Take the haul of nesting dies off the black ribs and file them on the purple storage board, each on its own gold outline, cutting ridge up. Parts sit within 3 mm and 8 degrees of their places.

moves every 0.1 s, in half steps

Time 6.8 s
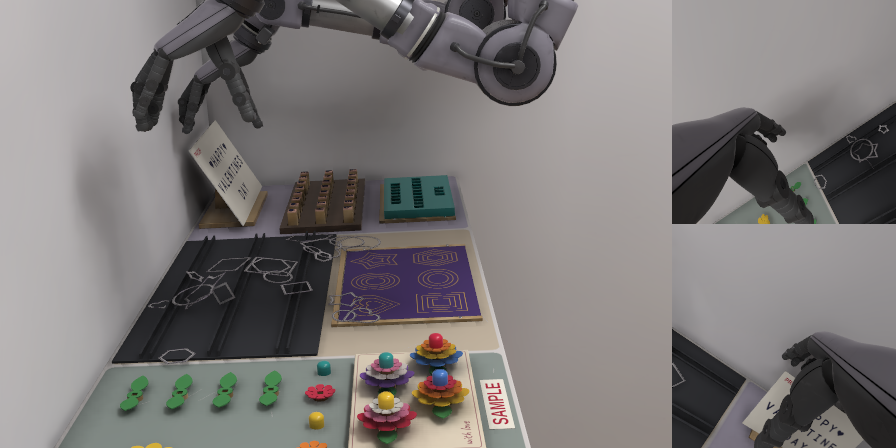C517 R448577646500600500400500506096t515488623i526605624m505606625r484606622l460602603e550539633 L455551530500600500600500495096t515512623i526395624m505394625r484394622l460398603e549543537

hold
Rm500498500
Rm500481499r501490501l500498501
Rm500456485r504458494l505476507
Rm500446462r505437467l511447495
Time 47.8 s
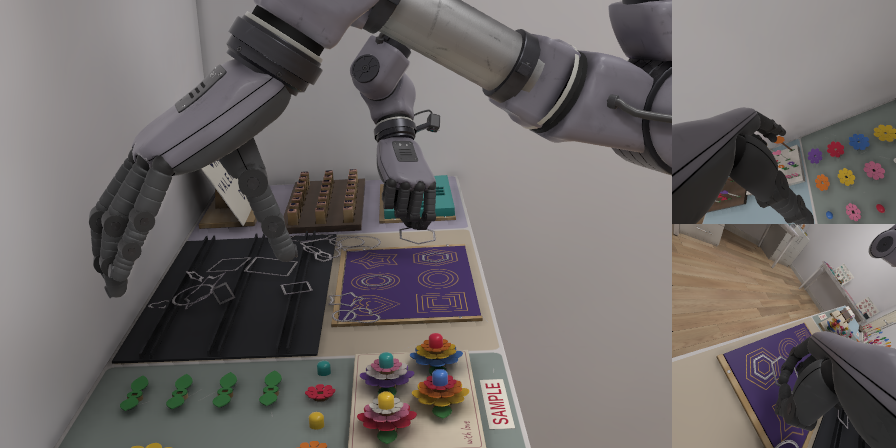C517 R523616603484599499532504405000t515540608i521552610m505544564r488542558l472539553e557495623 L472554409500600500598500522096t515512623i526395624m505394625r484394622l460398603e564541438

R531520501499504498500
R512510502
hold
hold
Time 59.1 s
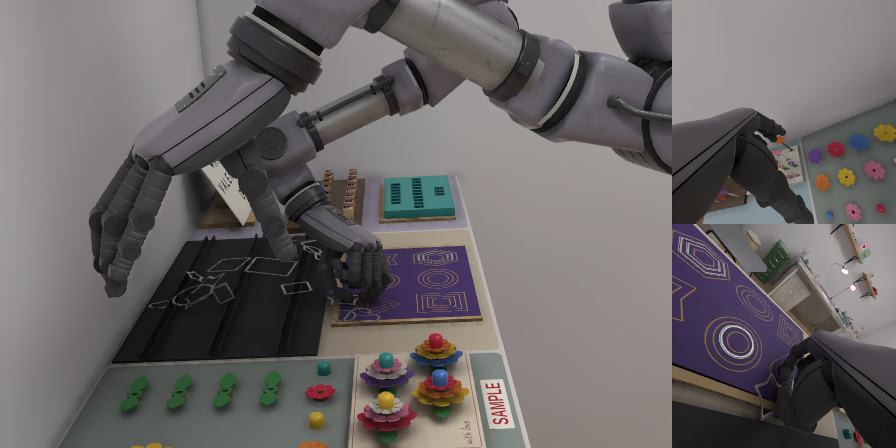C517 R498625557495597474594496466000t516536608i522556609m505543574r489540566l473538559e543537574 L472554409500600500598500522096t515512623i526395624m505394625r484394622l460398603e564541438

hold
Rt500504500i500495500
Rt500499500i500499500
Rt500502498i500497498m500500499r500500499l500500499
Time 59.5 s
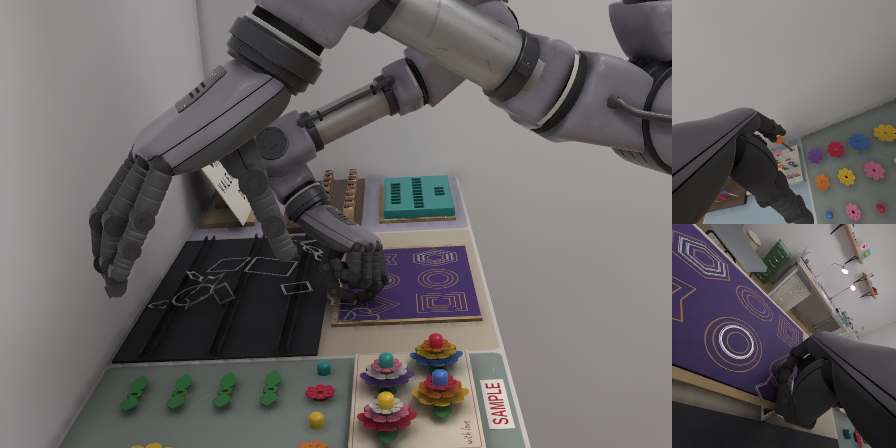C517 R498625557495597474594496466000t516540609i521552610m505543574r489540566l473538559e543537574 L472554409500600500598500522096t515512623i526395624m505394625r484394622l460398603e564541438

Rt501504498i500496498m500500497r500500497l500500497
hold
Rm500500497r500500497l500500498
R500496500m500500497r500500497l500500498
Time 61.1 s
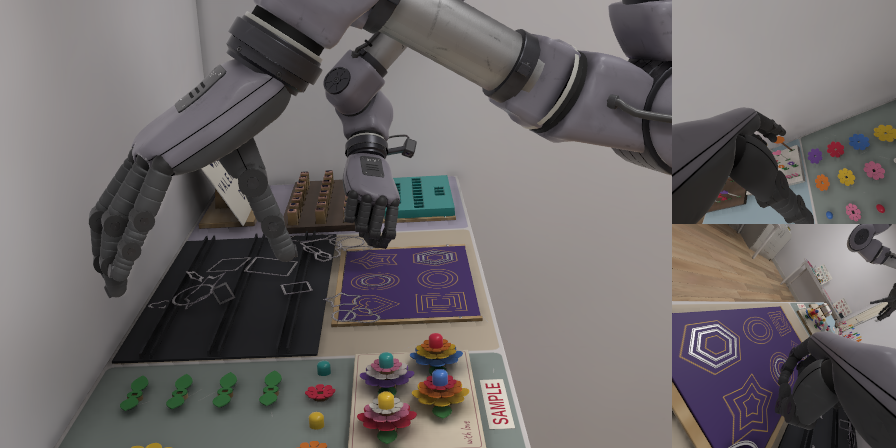C517 R505618592475596489524495403000t515541608i521551609m505544567r488541560l473539554e553505618 L472554409500600500598500522096t515512623i526395624m505394625r484394622l460398603e564541438

Rt500502499
R501502502i500499499
Rm500499501
hold
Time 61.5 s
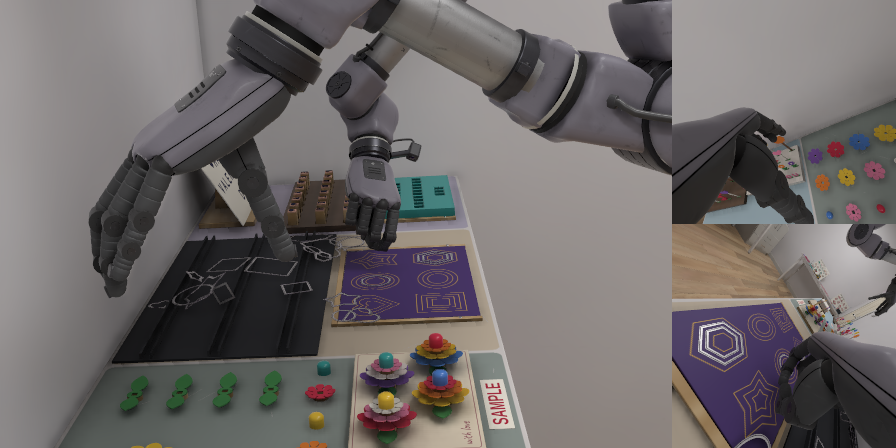C517 R506619594475596489522495403000t515541608i521551609m505544568r488541560l473539555e553505618 L472554409500600500598500522096t515512623i526395624m505394625r484394622l460398603e564541438

R494496498502502499500
R486490498504508495500
R472484496503516490500
R458478495505526485500
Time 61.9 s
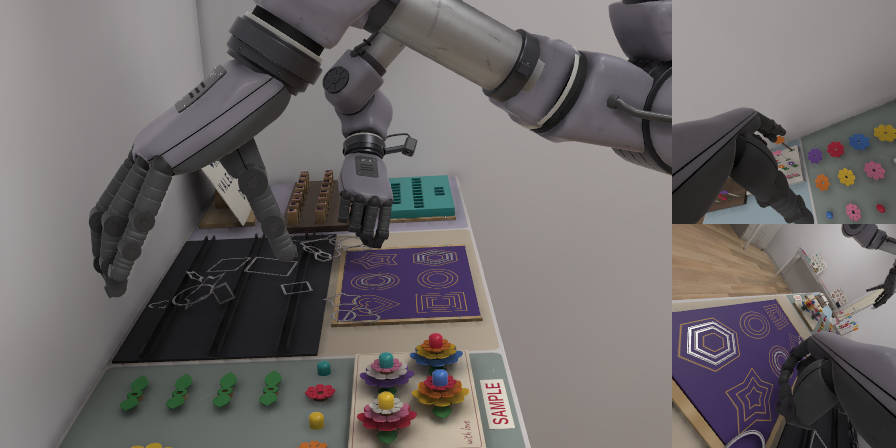C517 R502617593478597492515496401000t515541608i521551609m505543568r488541560l473539555e552504619 L472554409500600500598500522096t515512623i526395624m505394625r484394622l460398603e564541438

R440468492504532480500
R421460490505538478500i500498499
R415460491505538478500
R425464492501532482500
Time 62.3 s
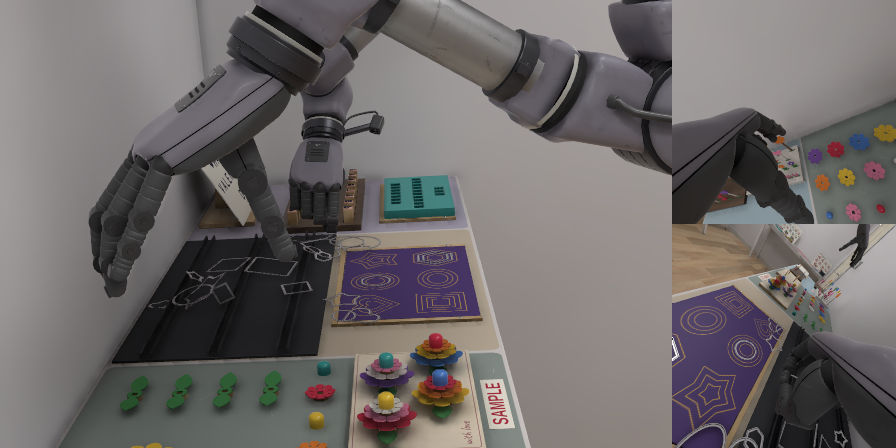C517 R487609592493600500489499401000t515541608i521551609m505543568r488541560l473539555e546503622 L472554409500600500598500522096t515512623i526395624m505394625r484394622l460398603e564541438

R441470494500522487500
R463480497500512494500
R480488498499506498500
hold
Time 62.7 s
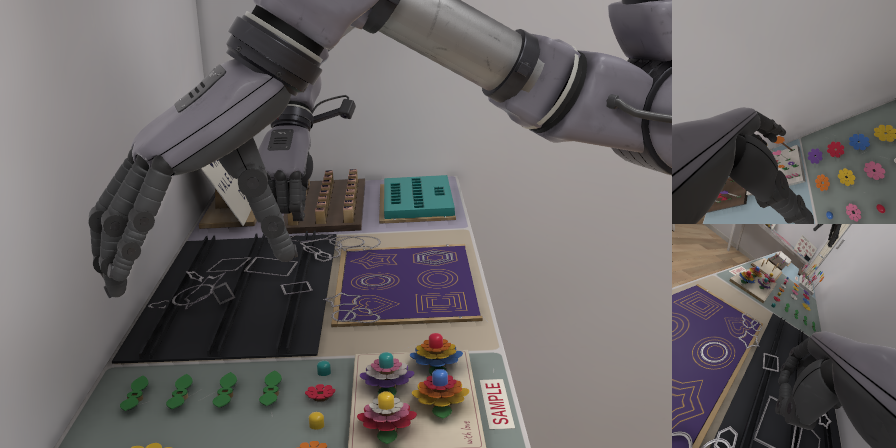C517 R478604591500600500477500403000t515541608i521551609m505543568r488541560l473539555e541503622 L472554409500600500598500522096t515512623i526395624m505394625r484394622l460398603e564541438

R500500500500502500500
hold
hold
R496500501501508498500t501500499i500500499r500500501l500500501
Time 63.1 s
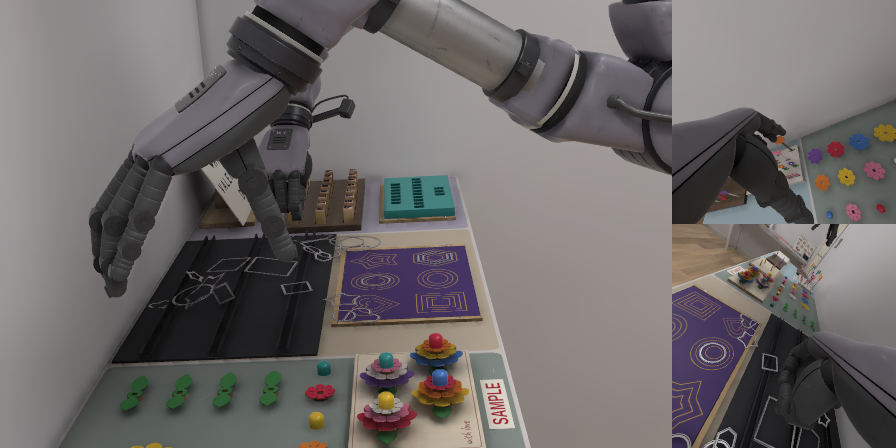C517 R478604591500600500476500403000t515541608i521551609m505543568r488541560l473539555e541503623 L472554409500600500598500522096t515512623i526395624m505394625r484394622l460398603e564541438

R492498500501520498500t500495500i500506500m500500503r500500503l500499502
R488498498499536498500t500489501i501512501m500500505r500499505l500499504
R485498500499552496500t500488502i501512501m500500505r500499505l500499504
R483498501498564493500t500491501
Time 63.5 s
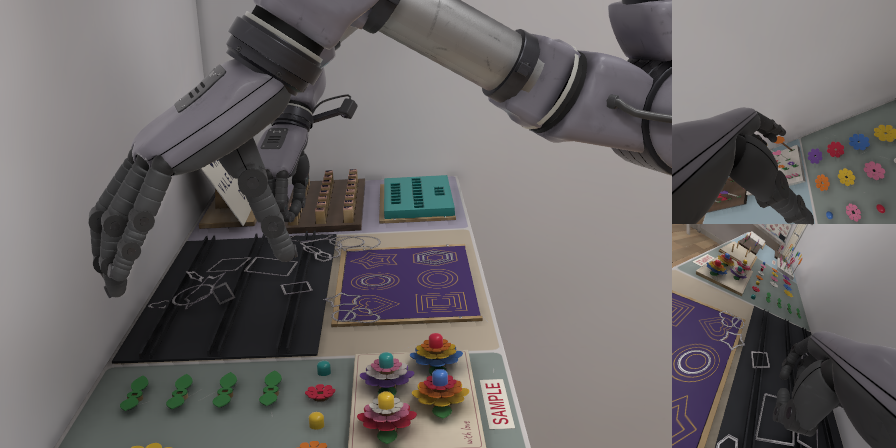C517 R476604591503600499452501412006t515531609i522562610m505543573r489540565l473538558e544502623 L472554409500600500598500522096t515512623i526395624m505394625r484394622l460398603e564541438

R481498500496572493500t500496500
R481498500495570494500t500499499i500501500
R484498499497568497500
R483498501497566497500
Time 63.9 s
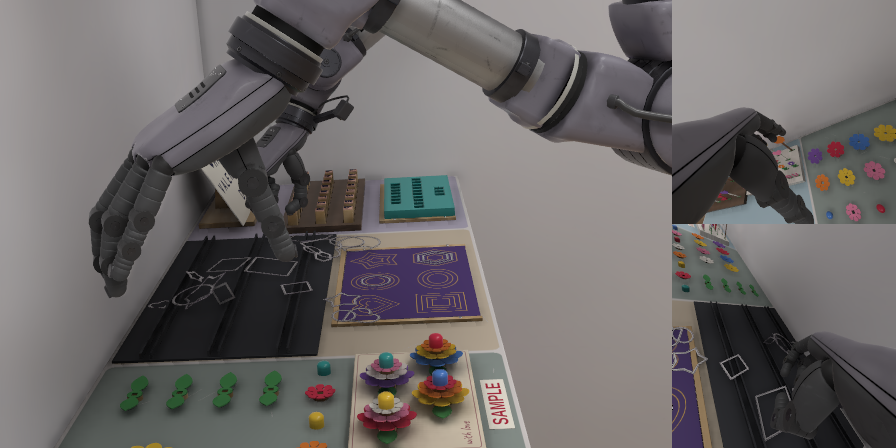C517 R472603591506600494414502448011t515528608i523565610m505543574r489540566l473538559e552505618 L472554409500600500598500522096t515512623i526395624m505394625r484394622l460398603e564541438

R484498499495566496500
R481500500494566498500
R481500500494568498500
R479500500494574498500
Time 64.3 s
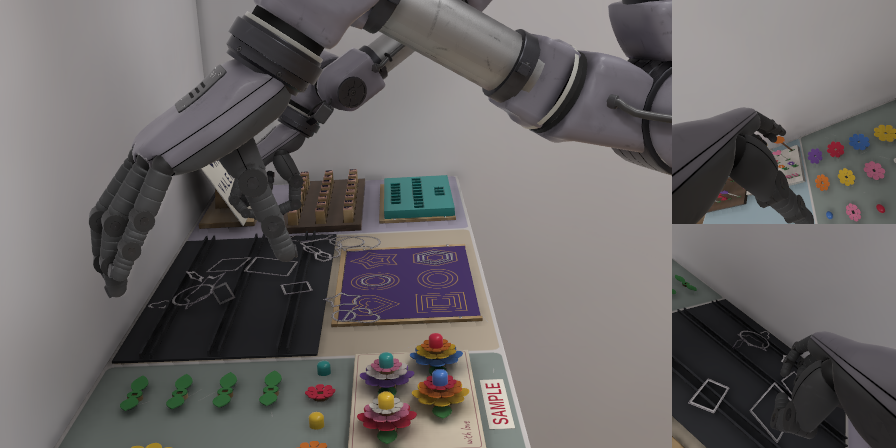C517 R468603591504599486400504496011t515528608i523565610m505543574r489540566l473538559e559513609 L472554409500600500598500522096t515512623i526395624m505394625r484394622l460398603e564541438

R477502501494580500500
R475502501493582502500
R475504501493584502500
R473504500493584502500
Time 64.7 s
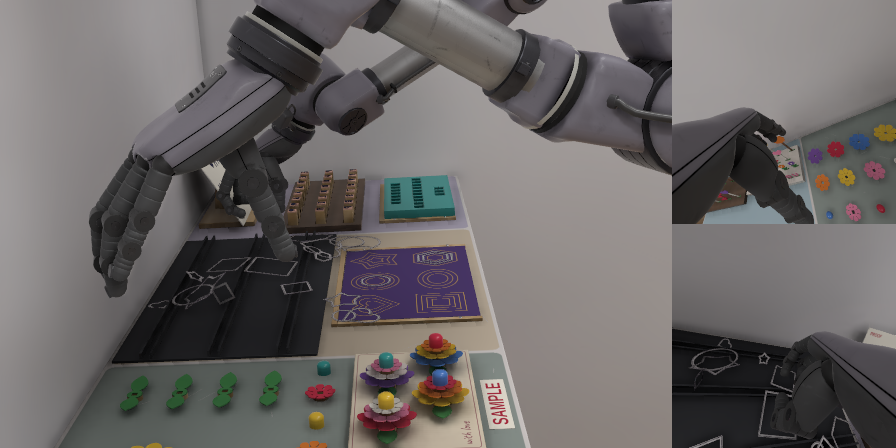C517 R462603591493598480416505554011t515528608i523565610m505543574r489540566l473538559e561523595 L472554409500600500598500522096t515512623i526395624m505394625r484394622l460398603e564541439

R471506499493584504500
R469508499494582505500
R467512498496584505500
R466516496498582508500
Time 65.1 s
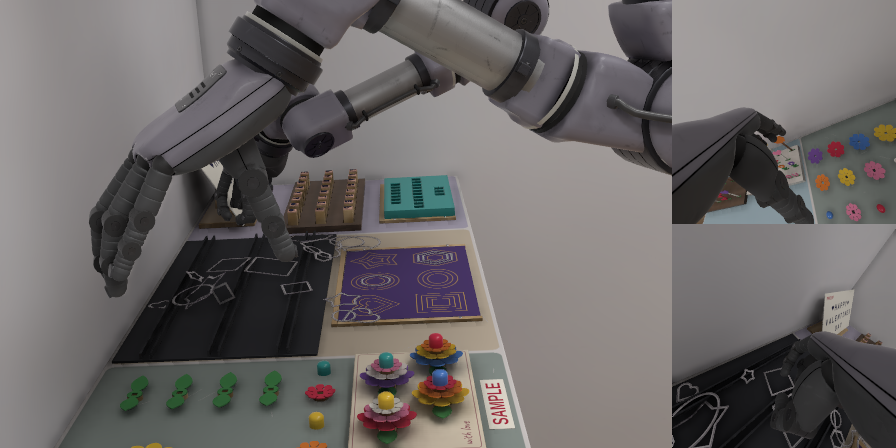C517 R455605591478596484464507593011t515528608i523565610m505543574r489540566l473538559e553533580 L472554409500600500598500522096t515512623i526395624m505394625r484394622l460398603e564541439

R466520496498580508500
R466526496498572506500
R470528497499558504500
R478526497501542504500
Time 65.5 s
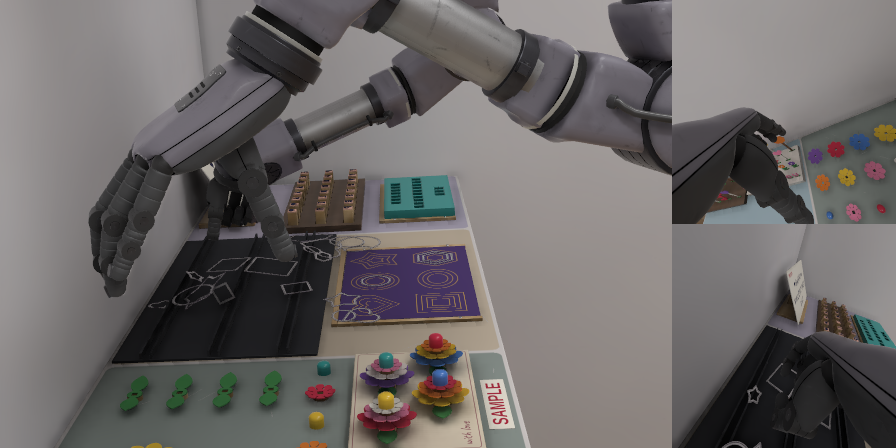C517 R447610591467594497516509598011t515528608i523565610m505543574r489540566l473538559e537540567 L472554409500600500598500522096t515512623i526395624m505394625r484394622l460398603e564541439

R486520498501526502500
R494512500500512500500
hold
hold
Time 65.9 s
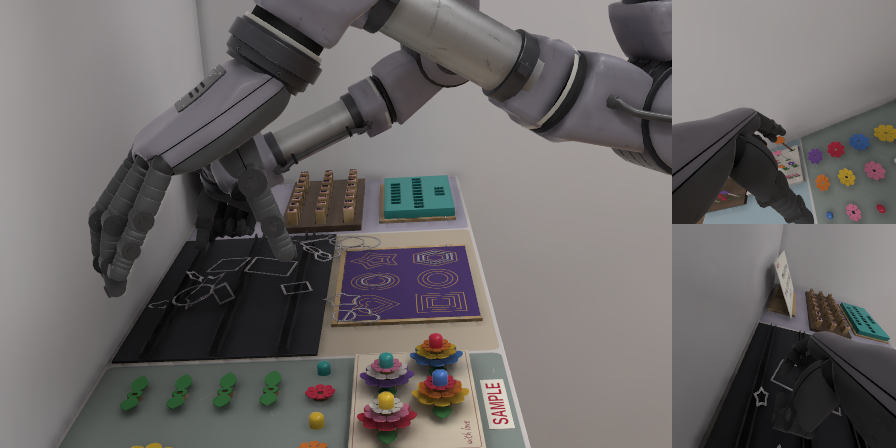C517 R445613591466594502528509596011t515528608i523565610m505543574r489540566l473538559e532540564 L472554409500600500598500522096t515512623i526395624m505394625r484394622l460398603e564541438

hold
R496514499
R494530498
R490540497
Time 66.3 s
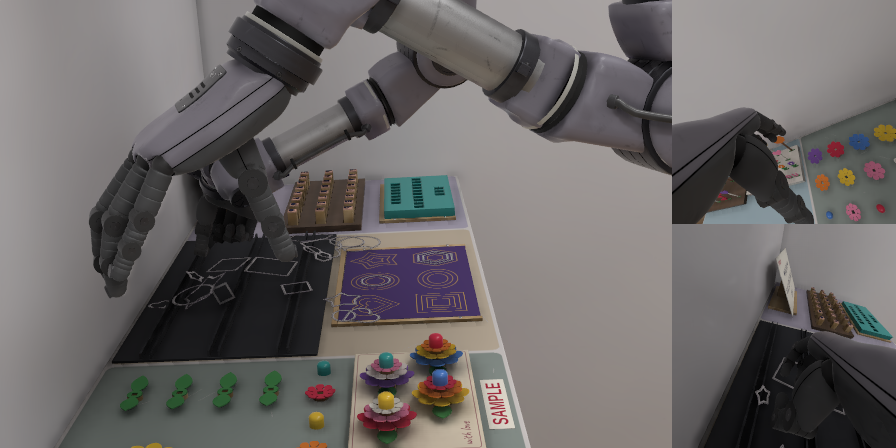C517 R444615591466594502528508596011t515528608i523565610m505543574r489540566l473538559e530541563 L472554409500600500598500522096t515512623i526395624m505394625r484394622l460398603e564541438

R488544498
R486538498
R490526499
R494516500
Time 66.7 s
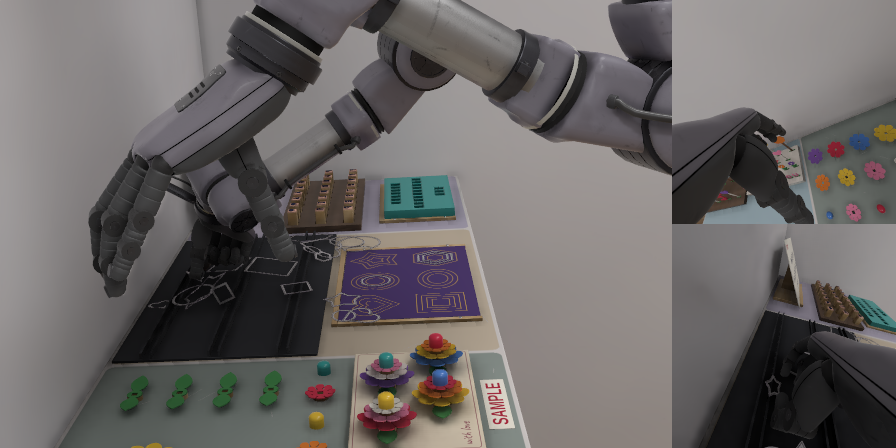C517 R442624590466594502528508596011t515528608i523565610m505543574r489540566l473538559e523540561 L472554409500600500598500522096t515512623i526395624m505394625r484394622l460398603e564541438

R496512501
hold
hold
R500500500t500502500i500498500
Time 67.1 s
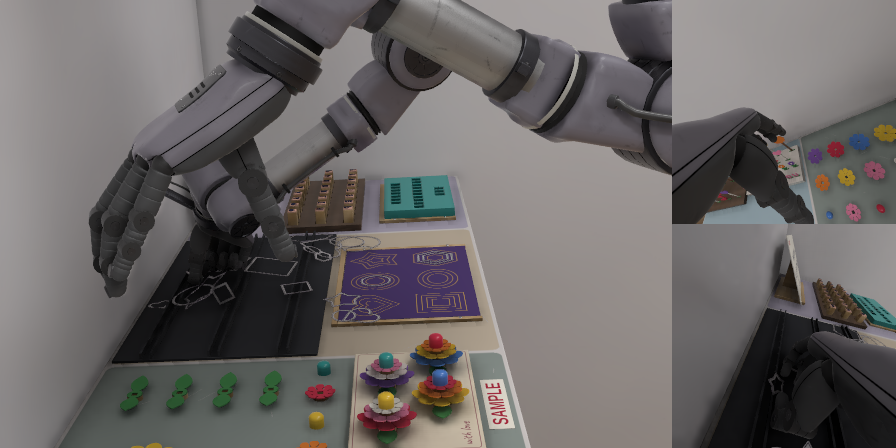C517 R441625590466594501528509596011t515528608i523565610m505543574r489540566l473538559e522540560 L472554409500600500598500522096t515512623i526395624m505394625r484394622l460398603e564541438

Rt500506500i499495500
hold
Ri499495500
Rt500499500
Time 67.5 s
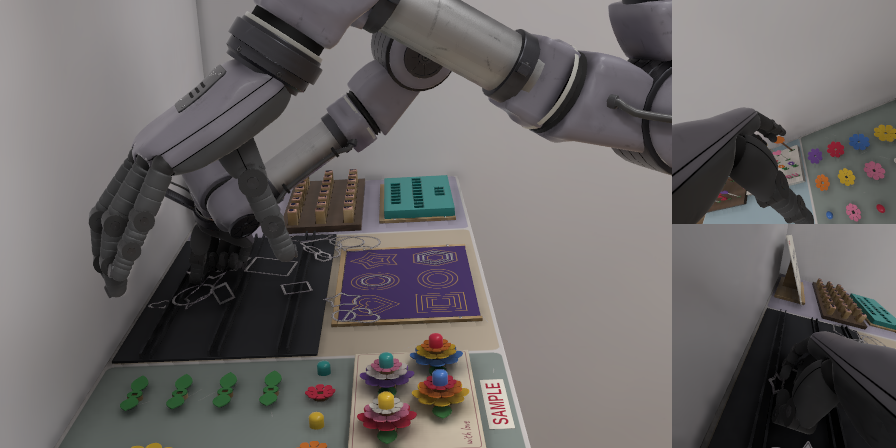C517 R441625590466594501528508596004t515532609i522560610m505543574r489540566l473538559e522540560 L472554409500600500598500522096t515512623i526395624m505394625r484394622l460398603e564541438

Rt501499499i500497498r500500499
Rt501502498i500496497m500500497r500500497l500500497
Ri500498498
Rt501506498i500496499m500500497r500500497
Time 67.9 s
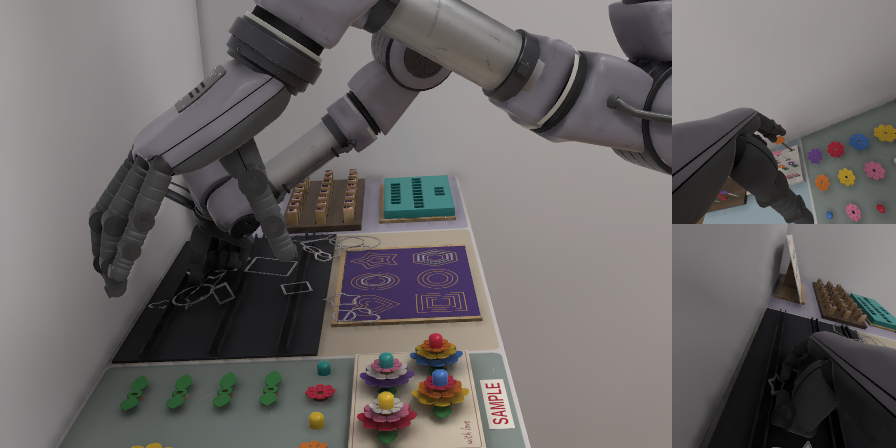C517 R441625590466594501528509596005t516531608i522559609m505543571r489540563l473538557e522540560 L472554409500600500598500522096t515512623i526395624m505394625r484394622l460398603e564541438

Rm500500497r500500497l500500498
Rm500500497r500500497l500500498
R500498500t500504498m500500497r500500497l500500498
R500492500
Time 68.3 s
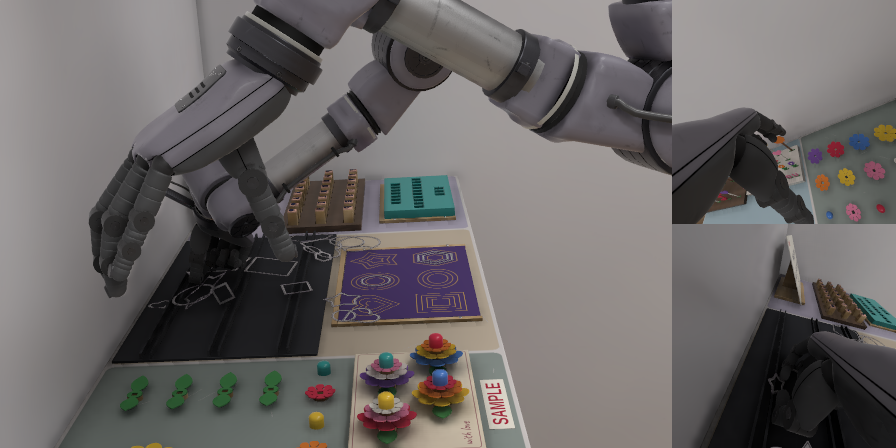C517 R441625590466594501528509596005t515531608i522559610m505543567r489540559l473538555e522540560 L472554409500600500598500522096t515512623i526395624m505394625r484394622l460398603e564541438

R500482500m500500497r500501498l500501498
R500466500
R506452502501500498500t501504499i500496498m500501498r500501499
R526436504500500494500r500501499l500501499
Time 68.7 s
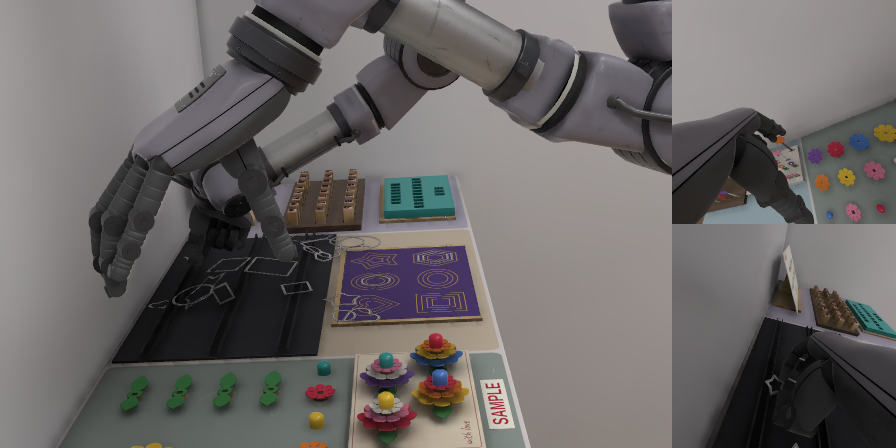C517 R442616590467594502528508596004t515532608i522559610m505544565r488541558l473539553e526541562 L472554409500600500598500522096t515512623i526395624m505394625r484394622l460398603e564541438

R552428508500498487500r500501499
R584440513501498484500
R606458516500498481500
R619478516500498479500
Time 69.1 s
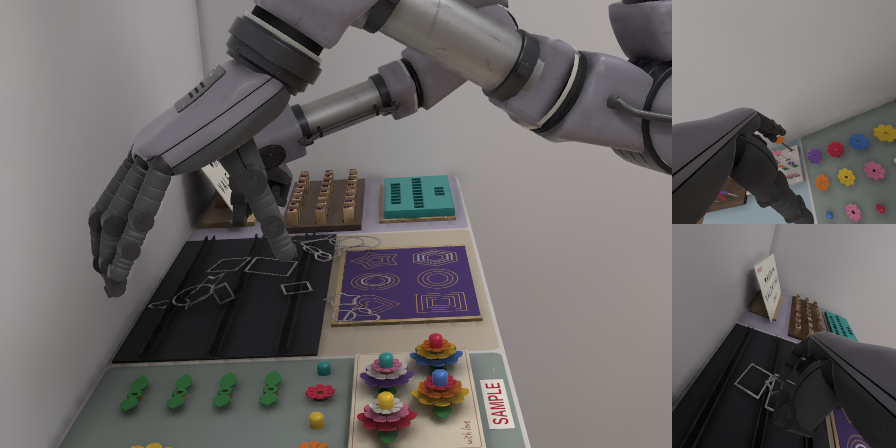C517 R462604593479598501527505596004t515532608i522559610m505544564r488542557l472539552e543539569 L472554409500600500598500522096t515512623i526395624m505394625r484394622l460398603e564541438

R621494516502498480500
R624510517501498482500
R620524518499498483500
R612538516500498485500
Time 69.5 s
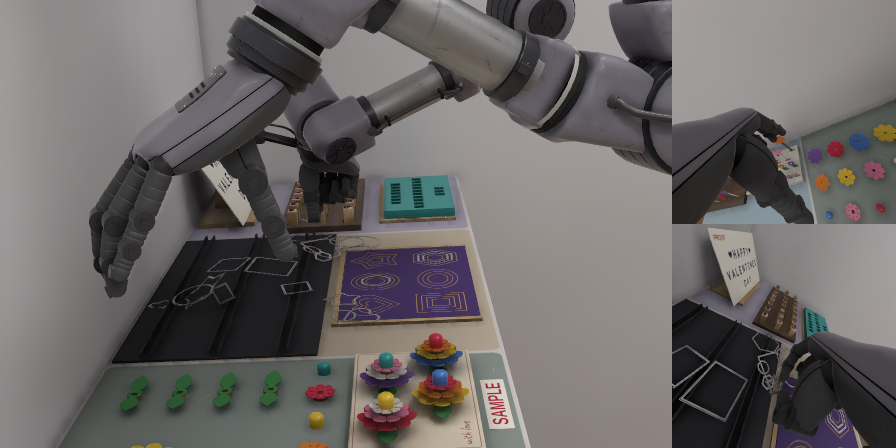C517 R489608597492600501526501597004t515532608i522559610m505544564r488542557l472539552e561533574 L472554409500600500598500522096t515512623i526395624m505394625r484394622l460398603e564541438

R605548513500498487500
R591552511499500489500
R566550510500500492500
R542540505
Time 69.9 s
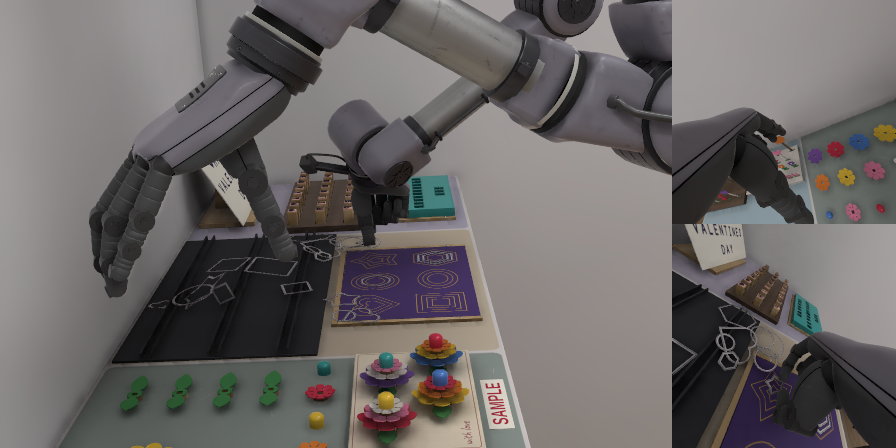C517 R507619599500600501525499597004t515532608i522559610m505544564r488542557l472539552e571528573 L472554409500600500598500522096t515512623i526395624m505394625r484394622l460398603e564541438

R527526502501500498500
R514514502
hold
hold
hold
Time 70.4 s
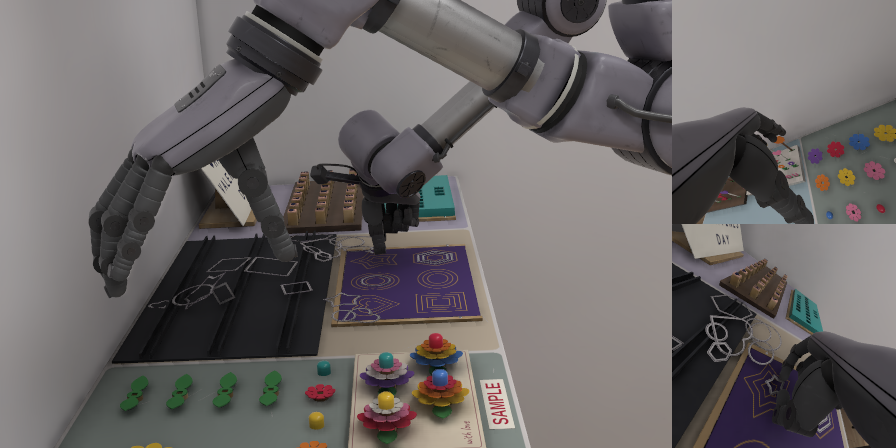C517 R510621599500600501525499597004t515532608i522559610m505544564r488542557l472539552e571528572 L472554409500600500598500522096t515512623i526395624m505394625r484394622l460398603e564541438

hold
hold
R498500499
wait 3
R500504500503500505500
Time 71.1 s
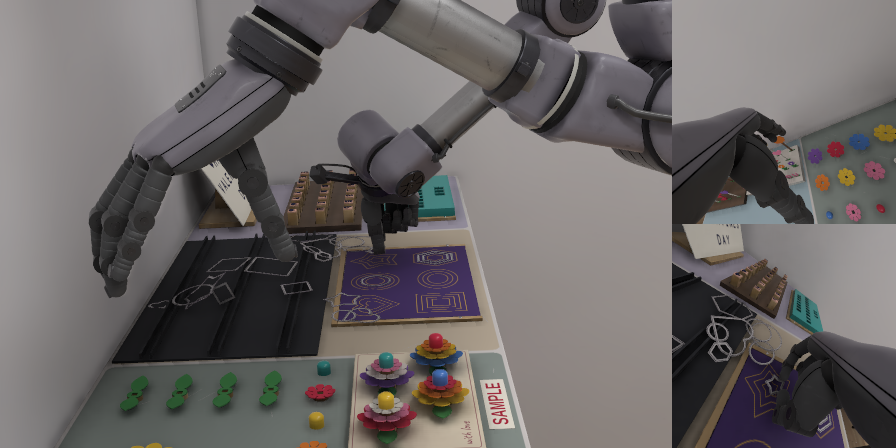C517 R510621599500600501525499597004t515532608i522559610m505544564r488542557l472539552e571528572 L472554409500600500598500522096t515512623i526395624m505394625r484394622l460398603e564541438

R502508501505500512500
R504512499505500512500
R502512499503500509500
R498512499
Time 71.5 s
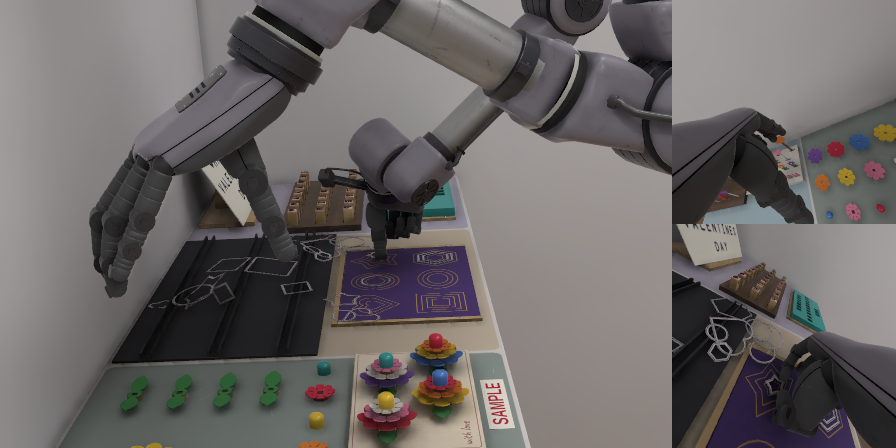C517 R510624599492600505526497597004t515532608i522559610m505544564r488542557l472539552e572528570 L472554409500600500598500522096t515512623i526395624m505394625r484394622l460398603e564541438

R498510501t501503499
Rt500501500i500499500
Rt500499500i500501500
hold
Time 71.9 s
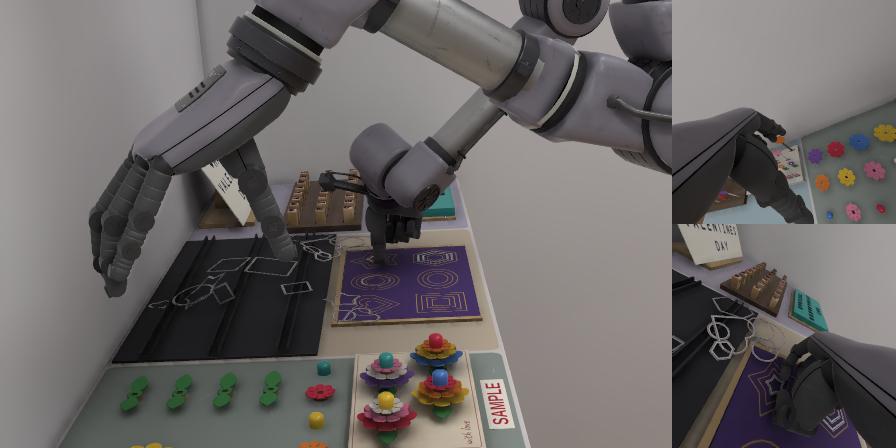C517 R509625599492600505526497597005t515532608i522559610m505544564r488542557l472539552e572529570 L472554409500600500598500522096t515512623i526395624m505394625r484394622l460398603e564541438

Rt500499500i500502500
Rt500497500i500504500m500499503r500499503l500499502
Ri500505500m500499506r500499505l500499504
Rm500500506r500499506l500499505
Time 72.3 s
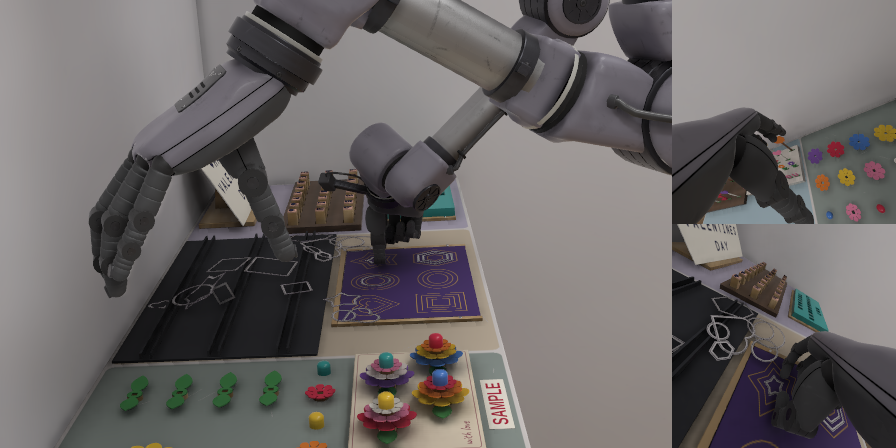C517 R510625599492600505526497597009t515529608i522563610m505543568r488541560l473538554e572529570 L472554409500600500598500522096t515512623i526395624m505394625r484394622l460398603e564541438

Rm500500506r500499505l500499504
Rr500499504l500499503
Rt501500500
Rm500500501l500500501
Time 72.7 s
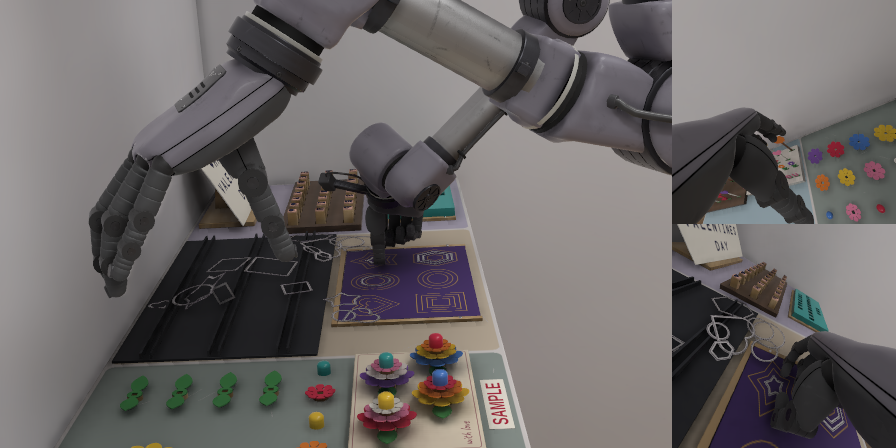C517 R510625599492600505526497597010t516528608i522565610m505543574r489540566l473537559e572529570 L472554409500600500598500522096t515512623i526395624m505394625r484394622l460398603e564541438

Rt500501500
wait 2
R500490500
R499480498500502500500
R495470484501514498500
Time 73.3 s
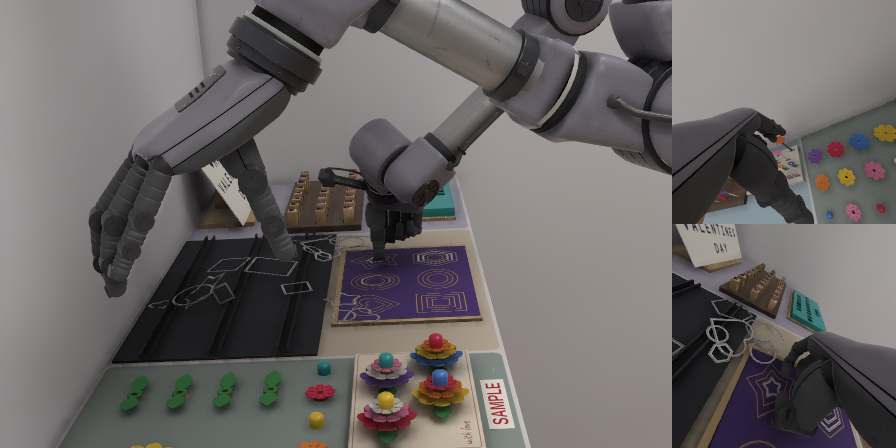C517 R510623599492600505526497596010t515529608i522565610m505543574r489540566l473537559e573528571 L472554409500600500598500522096t515512623i526395624m505394625r484394622l460398603e564541438

R484464464499528498500t500498500i500502499
R469470432495546496500t500494500i500505499
R461482409494558494500t500491501i501508500
R455494396494562494500t500493500
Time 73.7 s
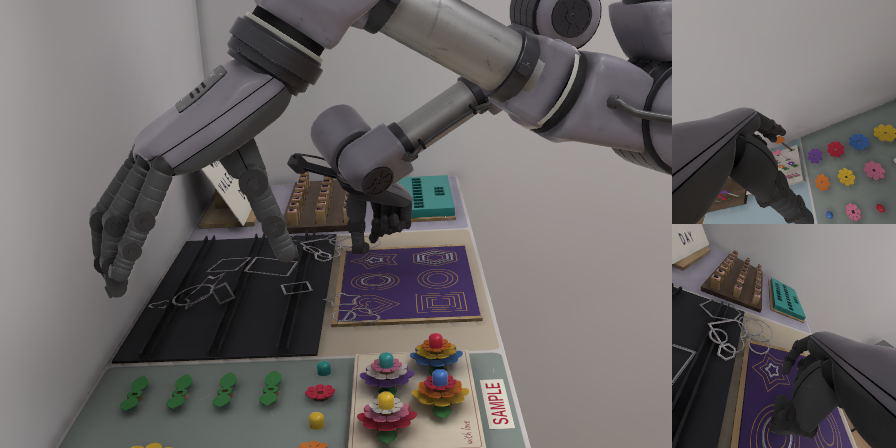C517 R504616586496600504555499583018t515524608i523570609m505543574r489540566l473537559e565533561 L472554409500600500598500522096t515512623i526395624m505394625r484394622l460398603e564541439

R454504392494560494500
R457510401495548496500
R467514423497534497500
R479514447497522497500
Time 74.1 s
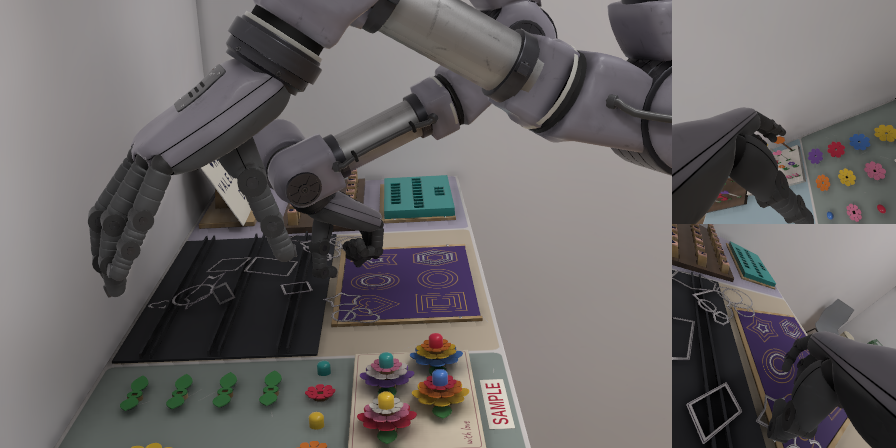C517 R495618565500600501581500558023t515520608i523573610m505543574r489540566l473537559e549539548 L472554409500600500598500522096t515512623i526395624m505394625r484394622l460398603e564541439

R485510466496512499500
R495506484498506499500
R499502496
hold
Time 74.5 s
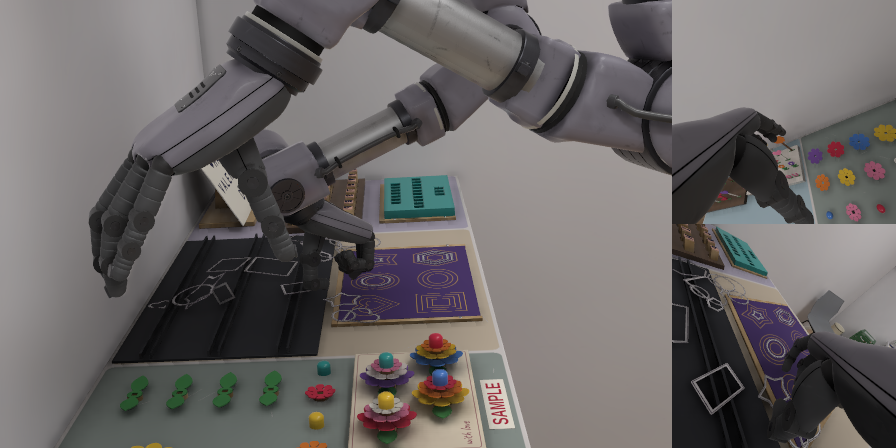C517 R494619560501600500585499553023t515520608i523573610m505543574r489540566l473537559e545540545 L472554409500600500598500522096t515512623i526395624m505394625r484394622l460398603e564541438

hold
R496510507
R491518514
R490522512
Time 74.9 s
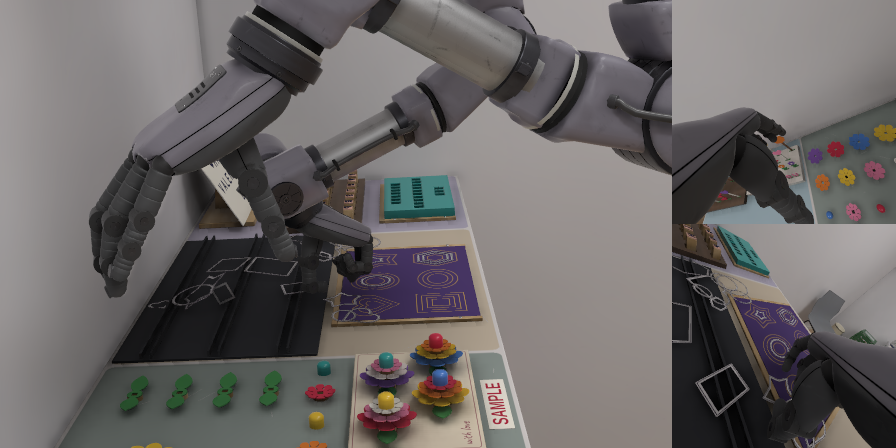C517 R493621562500600500585500553023t515520608i523573610m505543574r489540566l473537559e544540547 L472554409500600500598500522096t515512623i526395624m505394625r484394622l460398603e564541438

R496522505
R499518502
R500512500
hold
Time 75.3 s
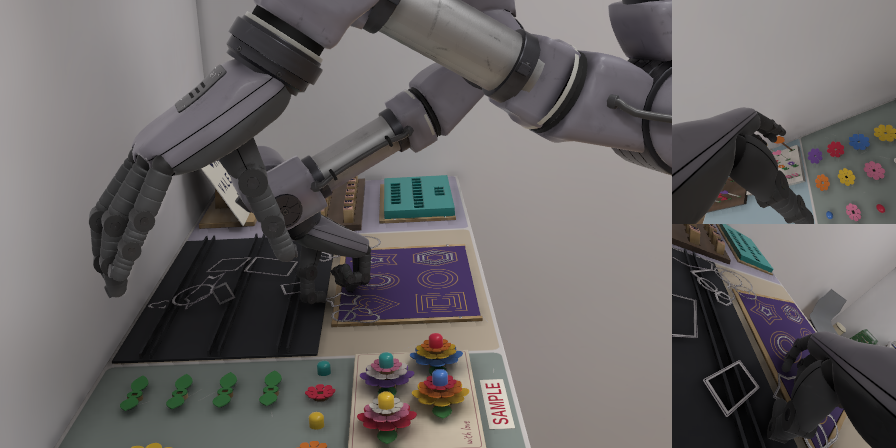C517 R492625563501600500585499553023t515520608i523573609m505543574r489540566l473537559e541541547 L472554409500600500598500522096t515512623i526395624m505394625r484394622l460398603e564541438

hold
Rt500502500i500498500
R500502500t500505500i499495500
hold
Ri499495500
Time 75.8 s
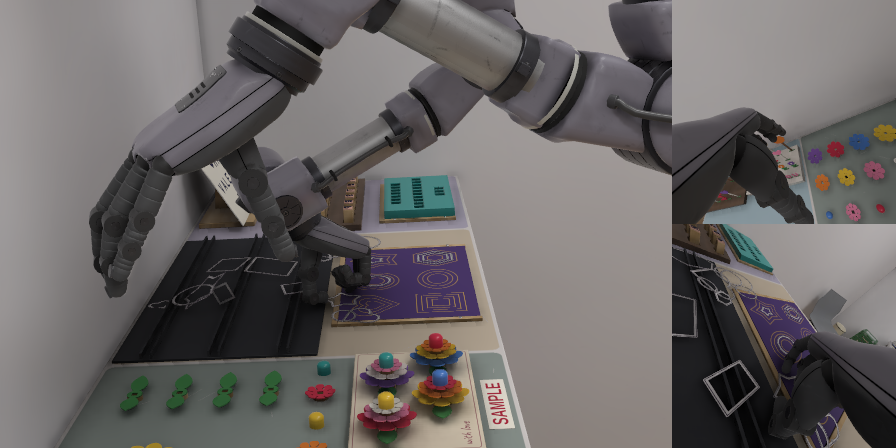C517 R492625563501600500585499553017t515524608i523570609m505543574r489540566l473537559e541541547 L472554409500600500598500522096t515512623i526395624m505394625r484394622l460398603e564541438

Ri499496500
Rt500499500i500500501
Ri500498499m500500499r500500499
Rt501502499i500495499m500500497r500500497l500500498
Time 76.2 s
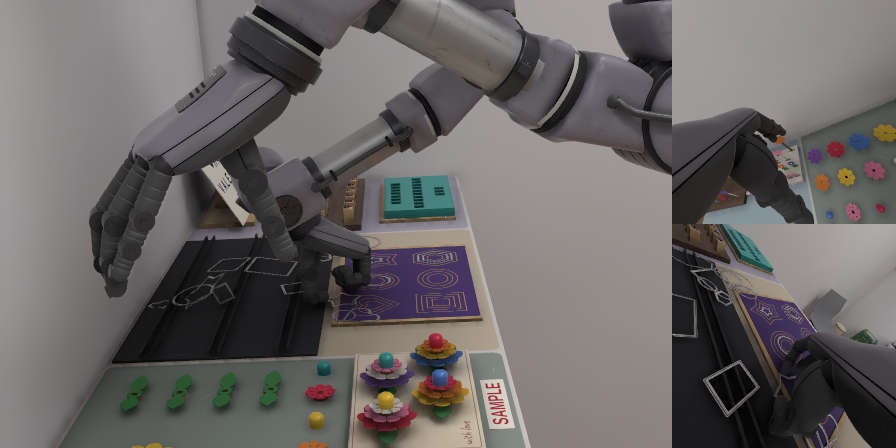C517 R492625563501600500585499553017t515524608i523568609m505543574r489540566l473537559e541541547 L472554409500600500598500522096t515512623i526395624m505394625r484394622l460398603e564541438

Rt501503499
Rt501504499m500500497r500500497l500500497
Rm500500497r500500497
Rm500500497l500500498
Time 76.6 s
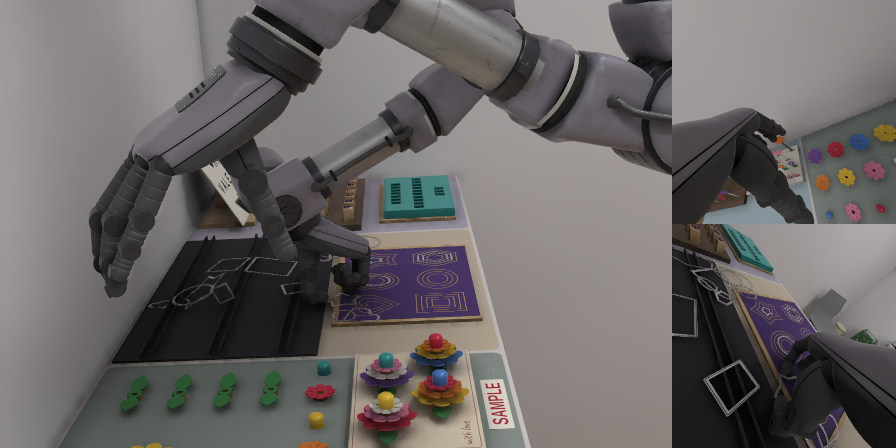C517 R492625563501600500585499553016t515524608i523567609m505543570r489540562l473537556e541541547 L472554409500600500598500522096t515512623i526395624m505394625r484394622l460398603e564541438

Rm500500497r500500497l500500498
R500500500m500500497r500501498l500500498
R500490500
R500478500m500501498r500501499l500501499
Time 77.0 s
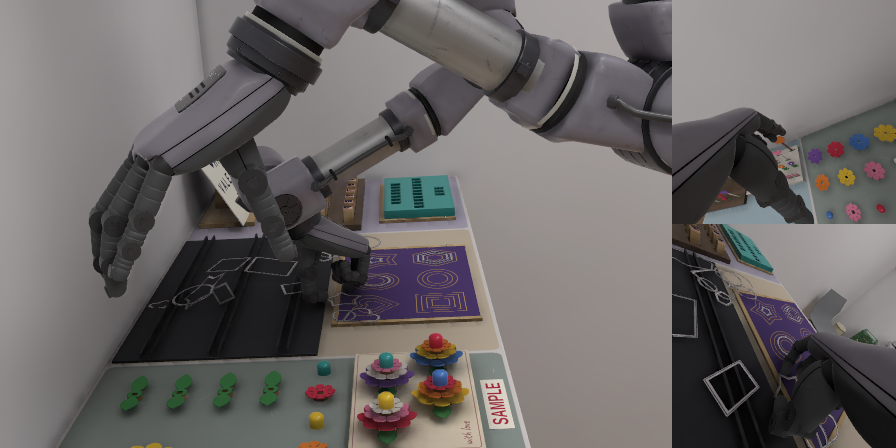C517 R492625563500600500585500553016t515524608i523567610m505543566r488541559l473537554e542541547 L472554409500600500598500522096t515512623i526395624m505394625r484394622l460398603e564541438

R502460507500498500500
R508446521500496500500
R520444556499492502500t500504499r500501499l500501499
R531454591498488501500
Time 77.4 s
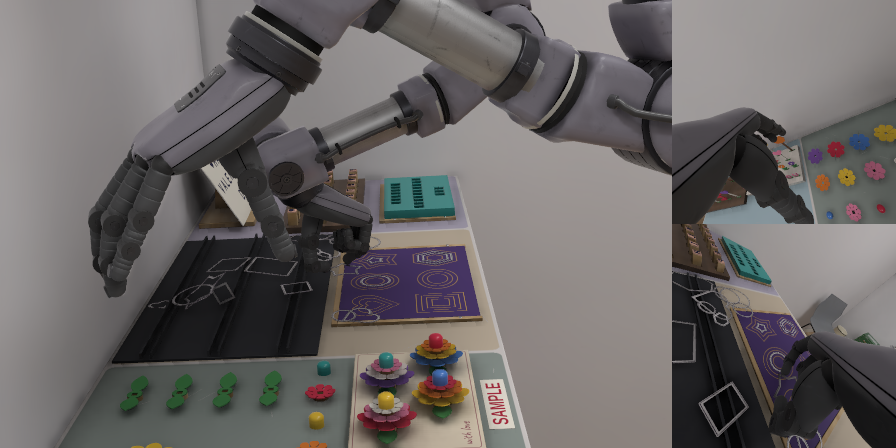C517 R494614568499600500583501556017t515524608i523567610m505544565r488541558l473539553e549539552 L472554409500600500598500522096t515512623i526395624m505394625r484394622l460398603e564541438

R538476614498486499500
R538504616499486502500
R535526605499488502500
R527536582500492500500
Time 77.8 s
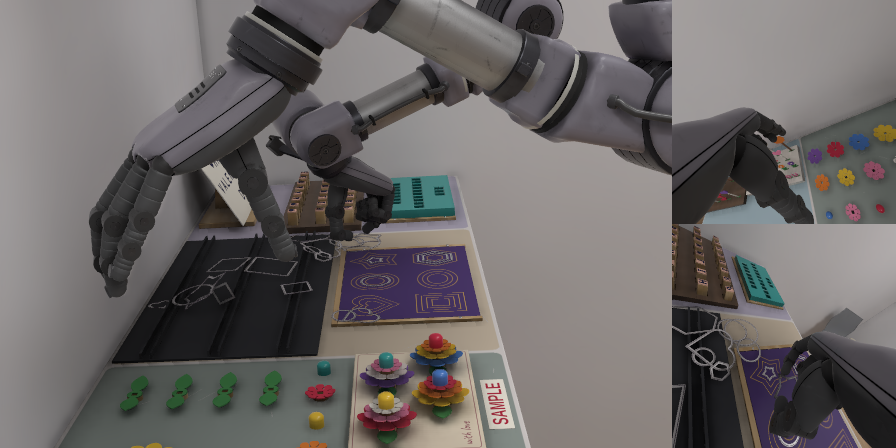C517 R502614593499600498577502564017t515524608i523567610m505544565r488542557l472539552e558534575 L472554409500600500598500522096t515512623i526395624m505394625r484394622l460398603e564541438

R517534553500494500500
R511526531
R506514514
hold
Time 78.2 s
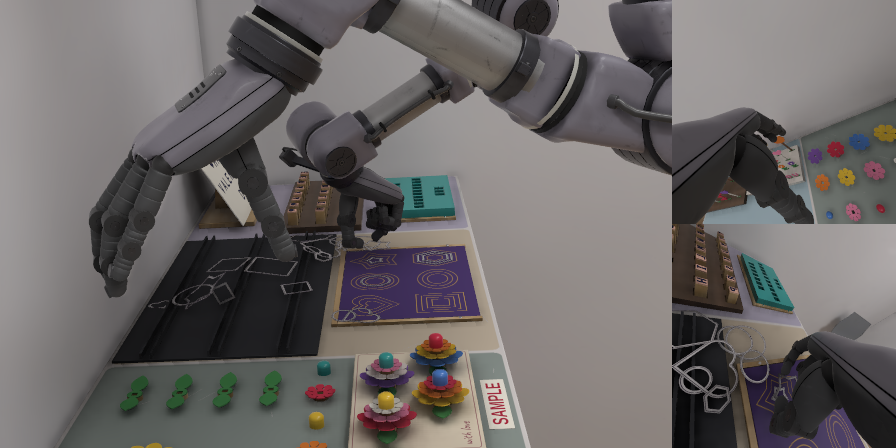C517 R505620601499600498575502566017t515524608i523567610m505544565r488542557l472539552e558532580 L472554409500600500598500522096t515512623i526395624m505394625r484394622l460398603e564541438

hold
hold
R500510500501502498500
R498520499501504496500
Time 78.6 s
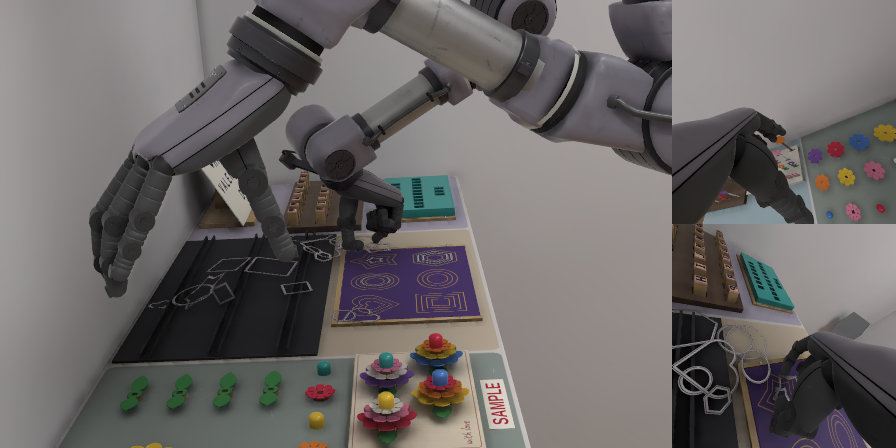C517 R505621601500600498576501565017t515524608i523567610m505544565r488542557l472539552e557532580 L472554409500600500598500522096t515512623i526395624m505394625r484394622l460398603e564541438

R498522499501504496500
R500518500
R500514500
R500510500t501503499
